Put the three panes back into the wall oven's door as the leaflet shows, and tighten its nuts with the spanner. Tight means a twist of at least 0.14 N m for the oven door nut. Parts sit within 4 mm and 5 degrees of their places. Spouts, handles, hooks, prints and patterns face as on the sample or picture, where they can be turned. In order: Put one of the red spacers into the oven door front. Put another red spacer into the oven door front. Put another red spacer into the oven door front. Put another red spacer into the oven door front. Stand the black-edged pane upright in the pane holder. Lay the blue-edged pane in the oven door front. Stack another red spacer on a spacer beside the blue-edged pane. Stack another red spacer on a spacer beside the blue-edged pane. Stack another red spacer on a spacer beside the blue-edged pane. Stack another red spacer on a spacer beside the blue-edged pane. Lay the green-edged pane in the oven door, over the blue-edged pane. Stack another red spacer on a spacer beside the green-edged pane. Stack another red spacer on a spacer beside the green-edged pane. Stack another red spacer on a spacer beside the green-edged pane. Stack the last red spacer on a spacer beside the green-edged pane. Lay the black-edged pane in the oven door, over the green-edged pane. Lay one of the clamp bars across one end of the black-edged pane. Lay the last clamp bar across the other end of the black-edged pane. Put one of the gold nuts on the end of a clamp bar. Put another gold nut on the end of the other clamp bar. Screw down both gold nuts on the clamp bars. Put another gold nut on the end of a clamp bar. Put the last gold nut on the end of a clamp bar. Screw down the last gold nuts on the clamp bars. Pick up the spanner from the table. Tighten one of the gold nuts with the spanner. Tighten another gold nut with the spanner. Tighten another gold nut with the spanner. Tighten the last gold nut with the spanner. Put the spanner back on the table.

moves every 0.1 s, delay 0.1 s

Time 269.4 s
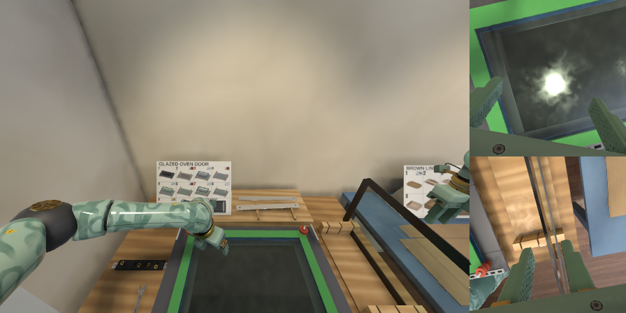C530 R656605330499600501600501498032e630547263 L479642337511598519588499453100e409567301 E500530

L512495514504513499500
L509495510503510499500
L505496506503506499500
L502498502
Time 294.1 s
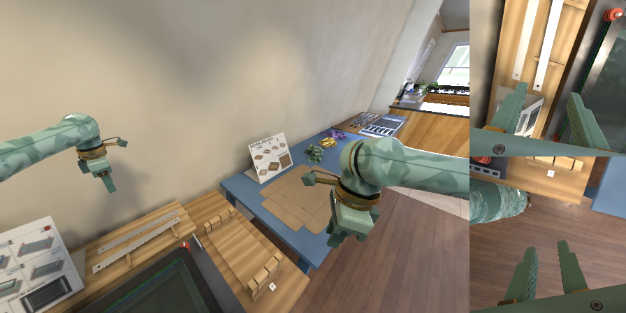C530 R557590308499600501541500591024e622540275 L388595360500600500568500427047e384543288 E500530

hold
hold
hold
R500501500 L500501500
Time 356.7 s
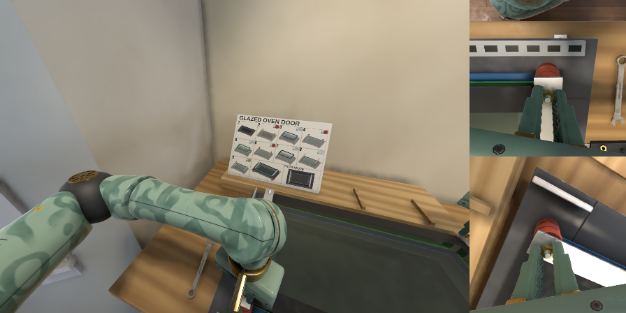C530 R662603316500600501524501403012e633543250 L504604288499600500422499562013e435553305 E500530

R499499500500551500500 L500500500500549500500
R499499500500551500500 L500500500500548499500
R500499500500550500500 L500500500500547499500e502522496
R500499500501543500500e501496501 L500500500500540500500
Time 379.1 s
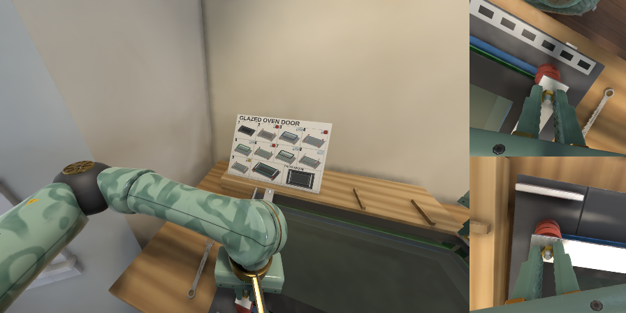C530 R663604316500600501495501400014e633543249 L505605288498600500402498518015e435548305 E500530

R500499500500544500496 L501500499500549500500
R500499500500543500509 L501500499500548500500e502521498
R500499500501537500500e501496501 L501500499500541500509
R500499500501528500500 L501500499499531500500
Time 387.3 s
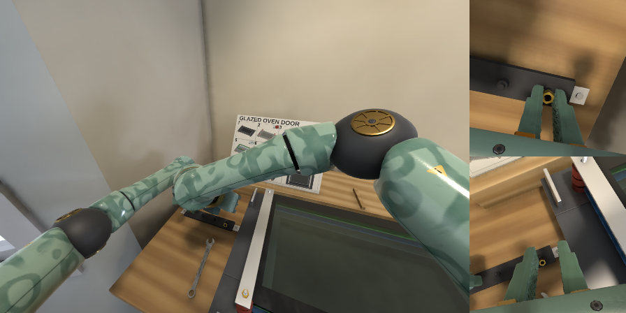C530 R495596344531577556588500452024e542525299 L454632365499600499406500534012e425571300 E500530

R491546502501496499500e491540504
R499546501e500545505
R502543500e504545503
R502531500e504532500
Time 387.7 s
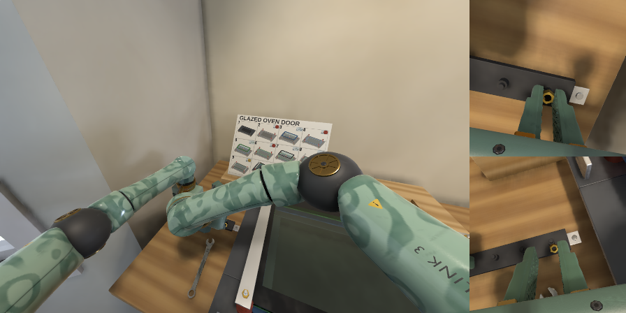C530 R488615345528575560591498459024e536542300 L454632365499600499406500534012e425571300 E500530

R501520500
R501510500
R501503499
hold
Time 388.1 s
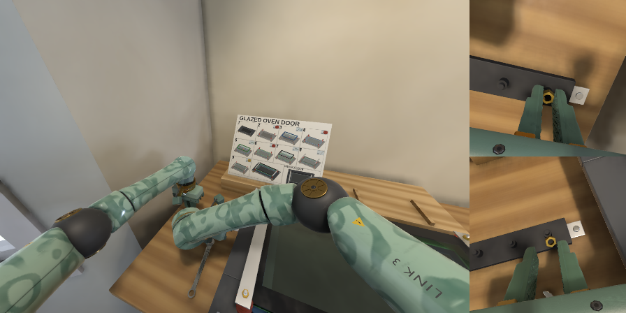C530 R488626345528575560591498459024e536552299 L454632365499600499406500533012e425571300 E500530

hold
hold
hold
R503504503500500502500
R505508506500501503500
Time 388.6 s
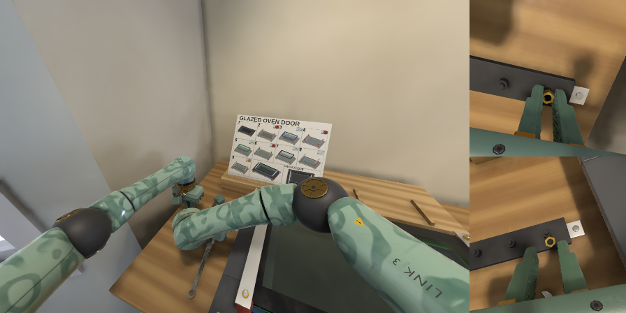C530 R488626345528575560591498459024e536552300 L454633365499600499406500533012e425571300 E500530

R506509507500501502500
R505508507501501501500
R504508506
R503507505
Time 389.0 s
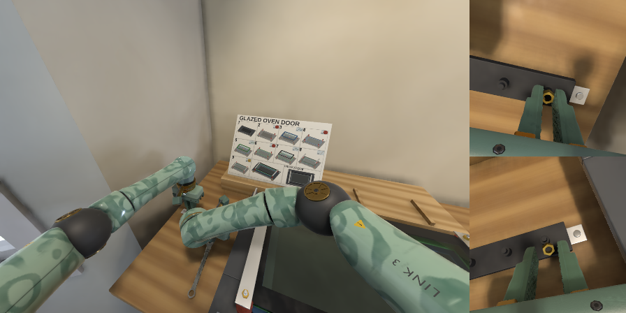C530 R491630348527576560591501458024e538555300 L454633365499600499406500534012e425571300 E500530

hold
R500500501
hold
R500499499500500500497
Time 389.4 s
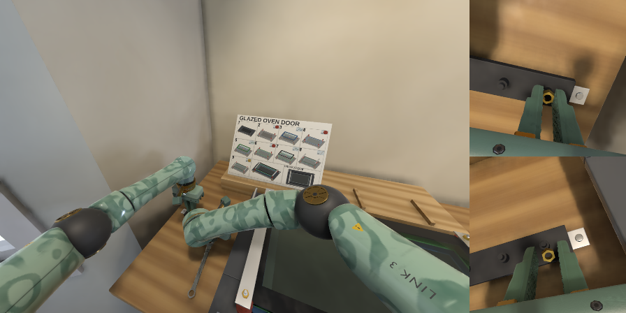C530 R491632350527575560590502457024e538557300 L454632365499600499406500533012e425571300 E500530

hold
R500500500500500500497
hold
R500499499500500500497
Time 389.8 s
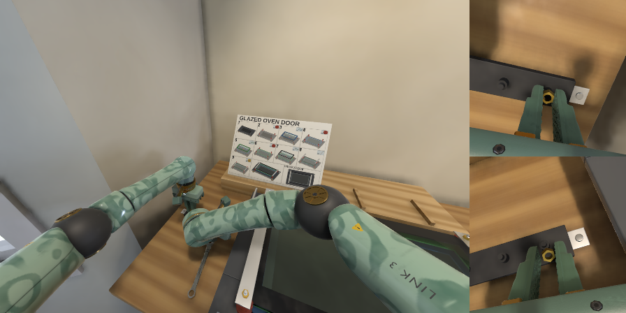C530 R491632350527576560590501457018e538557300 L454633365499600499406500533012e425571300 E500530

hold
R500499499500500500497
hold
R500500500500500500497
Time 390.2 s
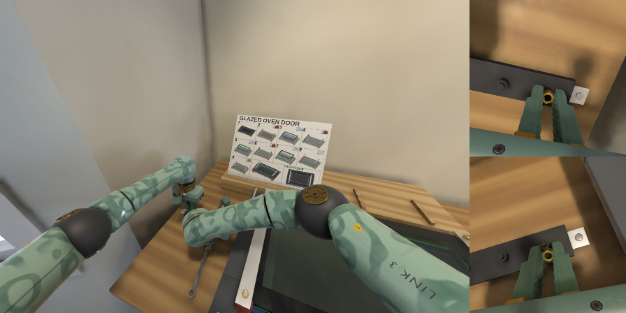C530 R491632350527576560590501457013e538557300 L454633365499600499406500533012e425571300 E500530

hold
R500500499500500501497
hold
hold
R499494497 L500493500
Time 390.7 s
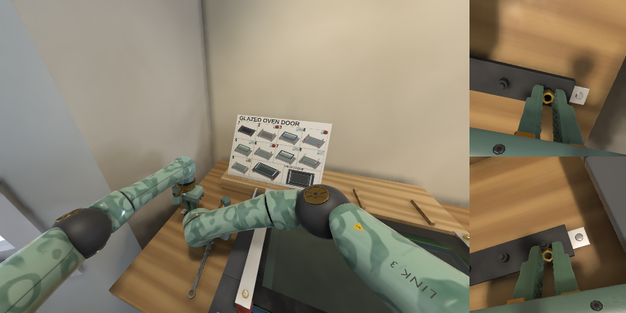C530 R491632350526576560590502457012e539557300 L454633365499600499406500533012e425571300 E500530

R499486496 L500486500
R499478497 L500481499
R499472498 L500476499
R500463499 L500466499
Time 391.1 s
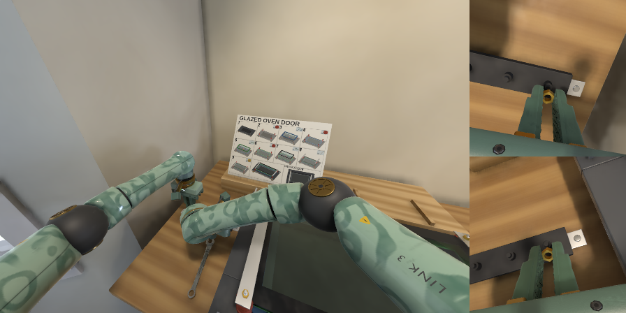C530 R491625349526576560591502458012e540553300 L454626365499600499406500533012e424569300 E500530

R501454500 L501457499
R504450498499500500500e510464501 L500452499
R509451495498500500500 L500452499
R521458490495500502500 L500455500
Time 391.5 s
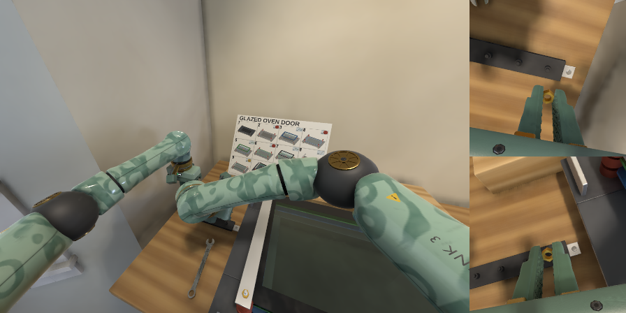C530 R492605348526576559591502458012e543540301 L454607365500600499406500533012e421561302 E500530

R533468485492501503500 L501461500
R542482482489501504500 L501472499
R547490479488501505500 L500481499
R548495478488501505500 L500491500
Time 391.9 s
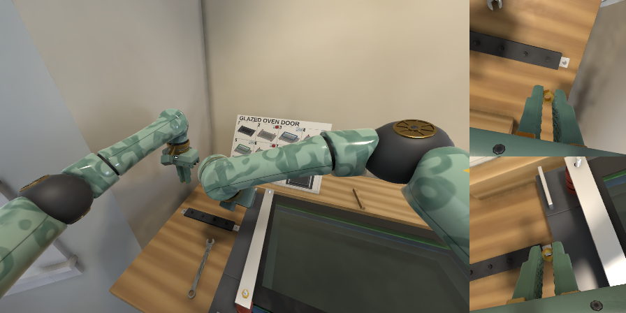C530 R507593341521585549591502458012e560528301 L454592365500600499406500533012e421552303 E500530

R548497477487501505500
R549497477487501505500 L500499499
R548496477487501505500
R547496477487501505500
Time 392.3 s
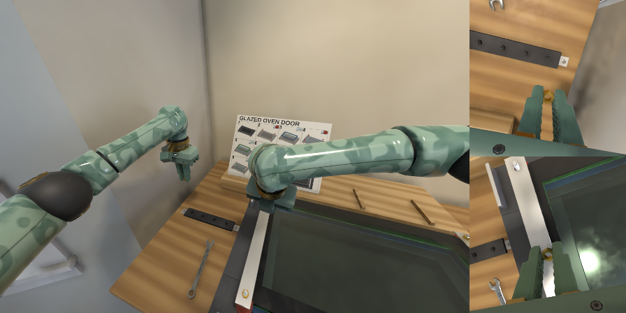C530 R528591331514593533590502457012e586526295 L454591365500600499406500534012e421551303 E500530

R547496477488501505500
R548496477488501505500
R548496477487501505500
R544496479488501504500
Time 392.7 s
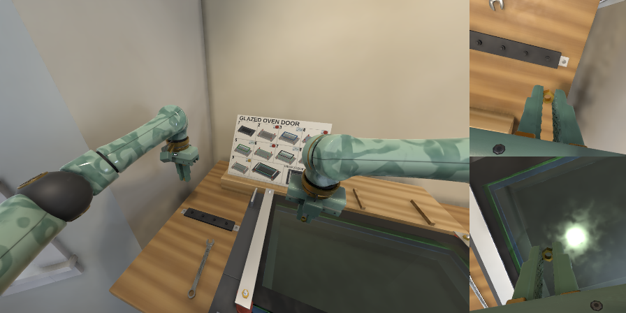C530 R548589321505599516590502456012e608527283 L454591365500600499406500534012e421551303 E500530

R538497481490501504500
R529498485492500503500
R519499490494500502500
R510500496
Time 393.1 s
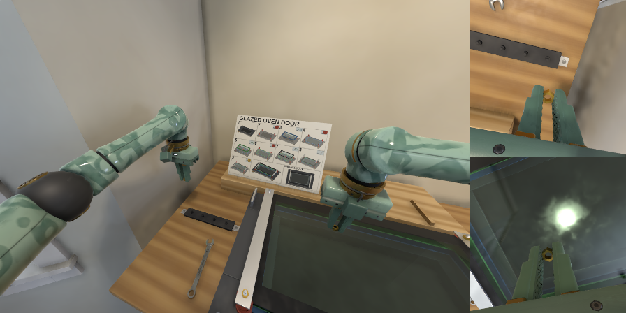C530 R563587313499600503589502455012e621530270 L454591365500600499406500534012e421551303 E500530

R503500499
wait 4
R500500499
hold
hold
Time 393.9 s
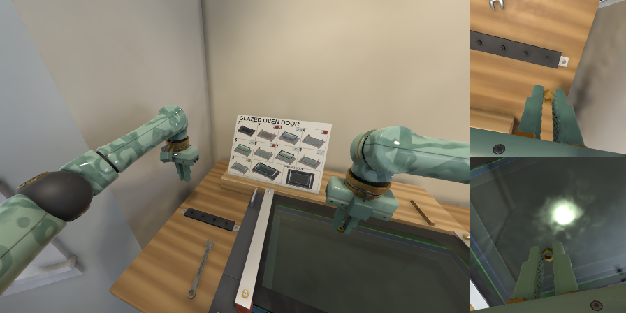C530 R565587313499600501589501455012e622531268 L454591365500600499406500534012e421551303 E500530

B500500499
B500499494
B500497483
B500495470
B500493458
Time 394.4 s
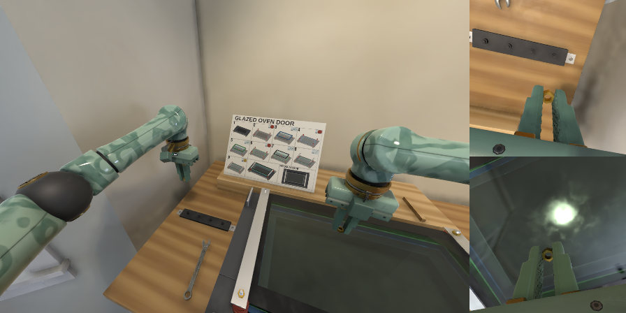C530 R565587312499600501589501455012e622531269 L454591365500600499406500533012e420551302 E500530

L502499499 B500492449
B499491440
B499489433
B499488428
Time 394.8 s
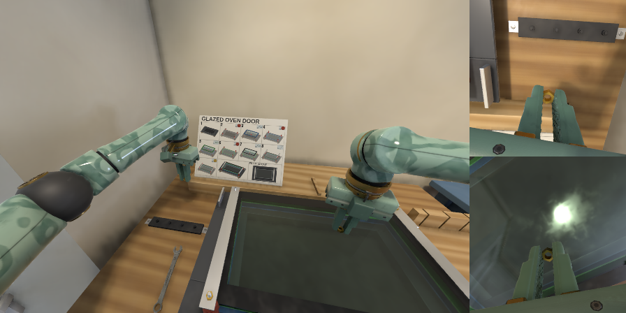C530 R565587312499600501589501455012e620531271 L454591365500600499406500534012e418550301 E500530

B499488426
B499488425
B500488426
B500489431
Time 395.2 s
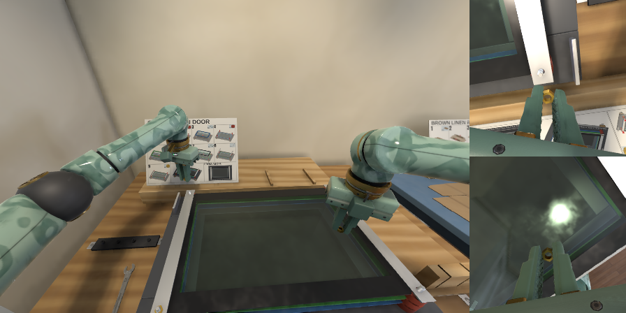C530 R565587313499600501589501455012e620531271 L454591365500600499406500534012e418551301 E500530

B499490437
B499491444
R500499499 B500493454
B500494465
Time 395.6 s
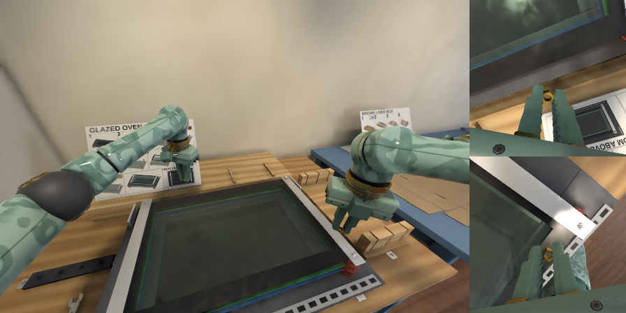C530 R565587313499600501589502455012e620531270 L454591365499600499406500534012e419551302 E500530

B500496476
B500498489
hold
hold
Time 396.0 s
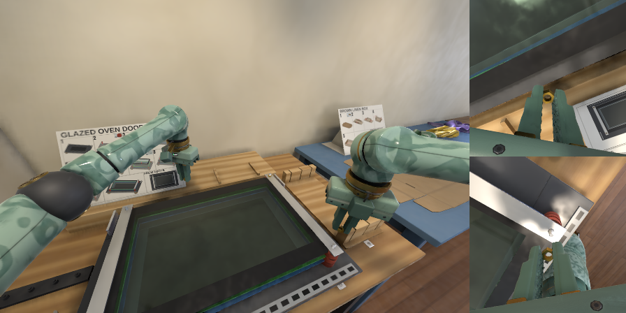C530 R565587313499600501589502455012e622531268 L454591365499600499406500534012e421551303 E500530

hold
hold
hold
hold
R501507498 L492500496500498500500
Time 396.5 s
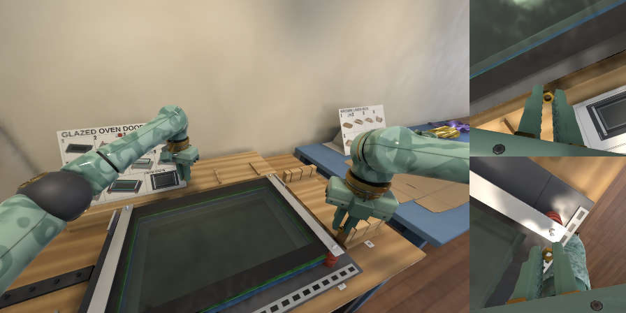C530 R565587313499600501589501455012e622531268 L454591365500600499406500534012e421551303 E500530

R502514497 L483501492500496500500
R502515497500501499500 L472503487500494500500
R502514497 L463504483500492500500
R501508498 L457504480500490500500
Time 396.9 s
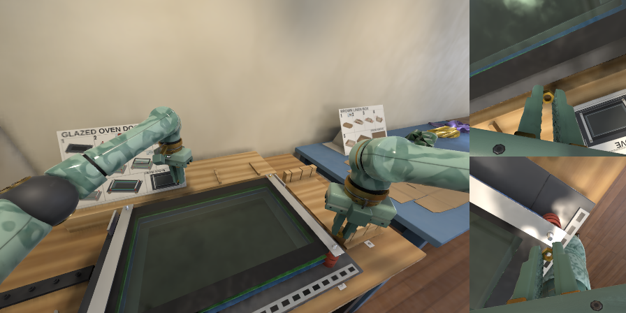C530 R565592312500600501589501454012e623533268 L447592362499600499404500528012e413552301 E500530

L453504479500489500500
L453504478500489499500
L453505478500489499500
L456505480499490500500
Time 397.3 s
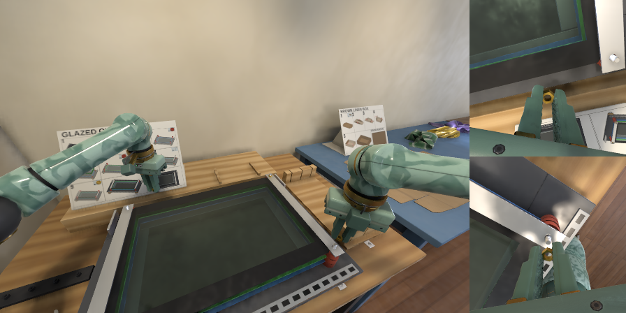C530 R566595312500600501589501454012e623534267 L427594354500600500401500512012e394554291 E500530

L462503483499491500500
L471503487499493500500
L482501491500496500500
L491500496
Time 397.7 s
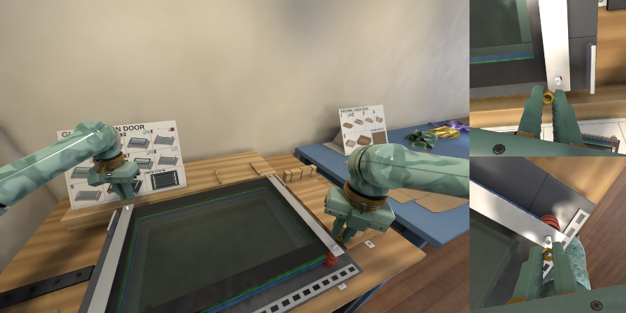C530 R566595312500600501589501454012e623534268 L410596346500600500400500499012e382555281 E500530

L497500499500499501500
hold
L501499499
hold
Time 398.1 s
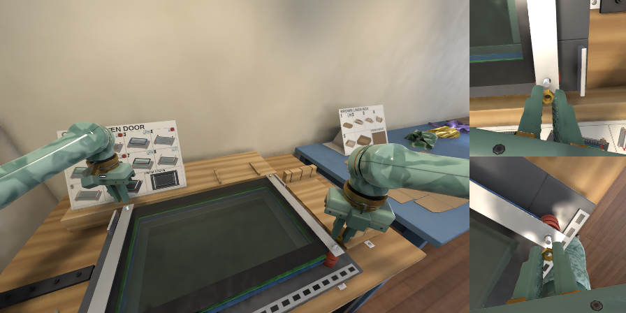C530 R566595312500600501589500454012e623534267 L407596345500600500400500497012e381555280 E500530

R500501499 L500500499
R500506500 L500506499
R499511500 L501511499
R499511500 L500512499
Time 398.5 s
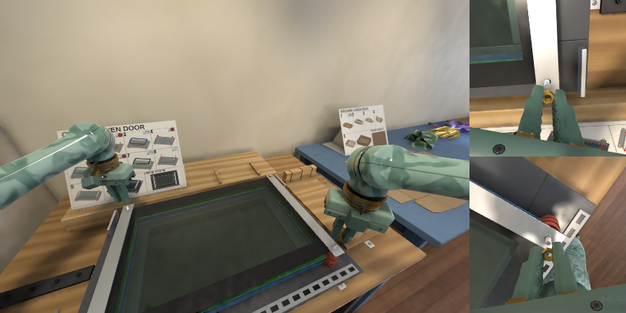C530 R566596312500600501589500454012e623535268 L408597345500600500400500497012e381555280 E500530

R500509500 L500509499
R500507500 L500507499
R500506499 L500506500
R500507499 L500507500
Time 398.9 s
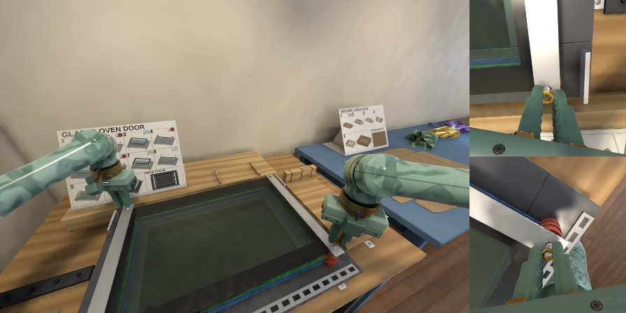C530 R566600312500600501589500454012e623537268 L408602345499600500400499497012e381558279 E500530

R500507500 L500508499
R499506500 L500505499
L500501499
hold
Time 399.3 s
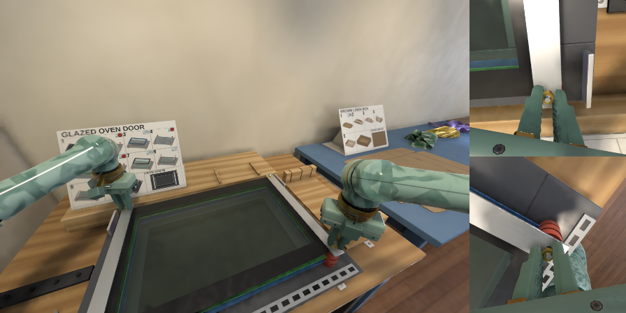C530 R566603312500600501589500454012e623538269 L408604345499600500400499497012e381559279 E500530

hold
R499499500500500501496 L500500499500511499496
R499499500500500501509 L500500499500523500509
L500500499500533500500
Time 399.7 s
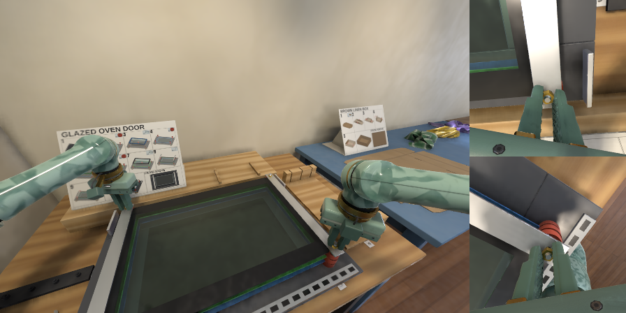C530 R566603312500600501589500454012e623538269 L408604345500600500400500503012e381560279 E500530

L500500499499539500500
L500500499499541500500
L500500499500541500500
L501500499500536500500
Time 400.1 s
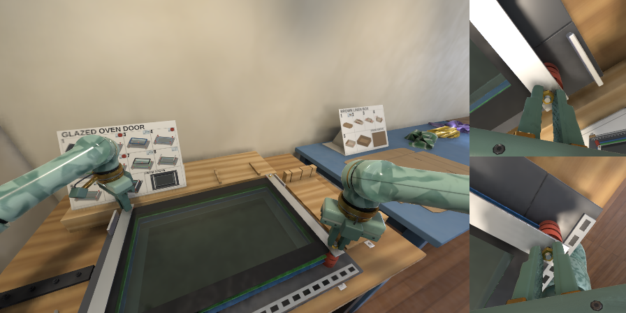C530 R566603312500600501589500454013e623538269 L408605345499600500416500555013e382562279 E500530

R498499500501500500510 L501500498499528500510
R498499500501500500508 L501500498499516499508
hold
R500499499
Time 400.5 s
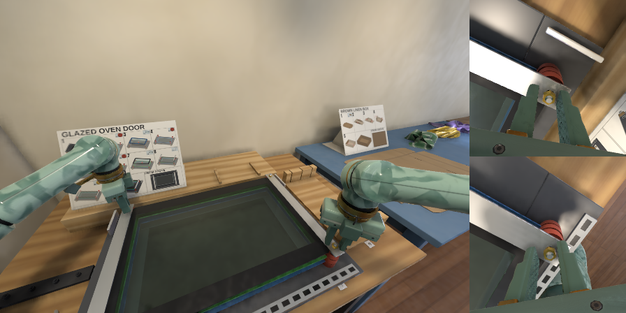C530 R566603312500600501589500454021e623538269 L408605345500600499446500584021e382564279 E500530

R501499499500499500500 L500499500500498500500
R501499500500490500500 L500499500500486500500
R500500500500478500500 L500500500500473500500
R500500499500468500500 L500500499500461500500
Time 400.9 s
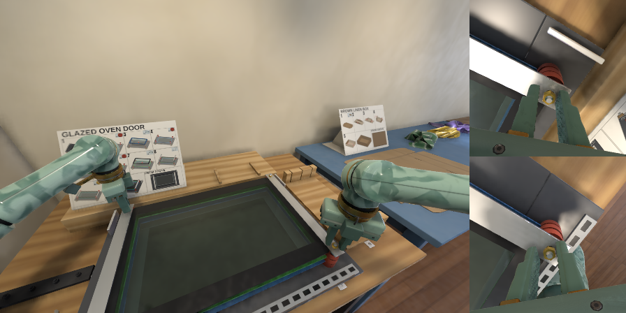C530 R566603312500600501592500460021e623539269 L408605345500600499439501579021e382564279 E500530

R500499499500462500500 L500499499501452500500
R500499499500460500500 L500499499501449500500
R500500499500460500500 L499499500500449500500
R499500499500459500500 L500499500500449500500
